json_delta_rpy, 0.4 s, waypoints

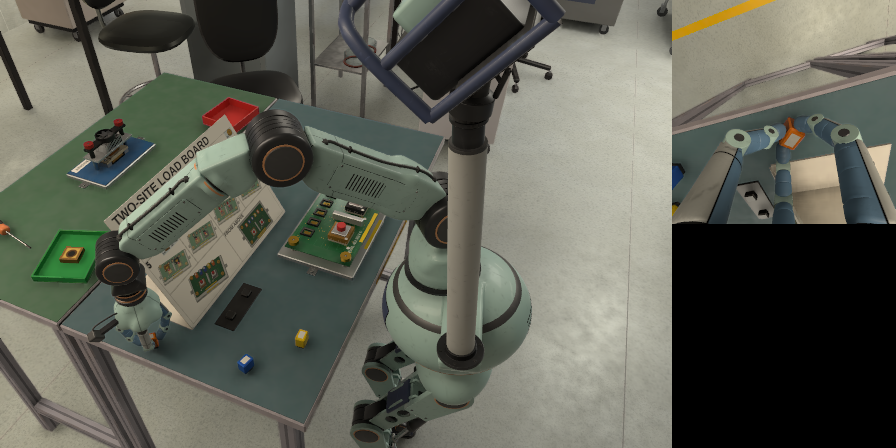R 524 287 34, 0 0 -100, 55 -83 0, 17, tips 0 -6 145, 20 10 146, -20 10 146. Base. Camera 11 847 987, 15 -71 -68, -98 -22 1

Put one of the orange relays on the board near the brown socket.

{"arm": {"position": {"x": -11.7, "y": -8.2, "z": 49.6}, "rotation": {"roll": -0.4, "pitch": -0.1, "yaw": 3.3}, "grip": 0.02, "thumb": {"thumb_x": 0.0, "thumb_y": 6.1, "thumb_z": -3.2}, "index": {"index_x": -11.6, "index_y": -5.5, "index_z": -5.2}, "middle": {"middle_x": 10.8, "middle_y": -5.2, "middle_z": -4.9}}, "base": {"forward": -0.1, "left": -0.1, "turn_left": 0.0}}
